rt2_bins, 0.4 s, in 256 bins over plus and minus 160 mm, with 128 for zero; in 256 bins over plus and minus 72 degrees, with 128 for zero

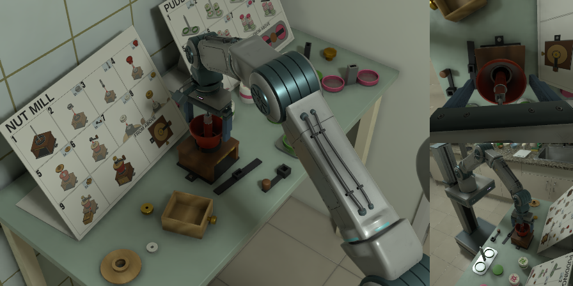R 688 -135 125, 0 0 -100, 98 18 0, 103. Camera -113 550 1095, 54 -47 -70, -67 -74 -1

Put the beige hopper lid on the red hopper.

0 127 128 153 128 128 128 17
